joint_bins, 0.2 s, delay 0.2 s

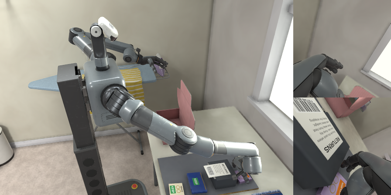R joints 47 49 -56 41 124 -57 -114, 640 -384 51, 32 -3 -95, 12 99 1, 92, tips 17 -8 123, 29 101 125, 6 101 124, -13 40 66. L joints 76 141 -96 143 -101 2 -92, 438 270 413, 50 -69 -52, -82 -58 -2, 96, tips 17 13 122, 29 -106 123, 6 -107 125, -18 -107 121. Torso joints 715. Base. Camera -17 -999 1034, 22 82 -53, 95 -30 -5

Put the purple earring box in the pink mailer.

129 122 130 117 127 125 123 245 128 128 128 128 128 128 128 128 128 128 128 128 128 128 128 128 128 128 128 255 128 128 128 128 128 128 128 128 128 128 128 128 128 128 128 128
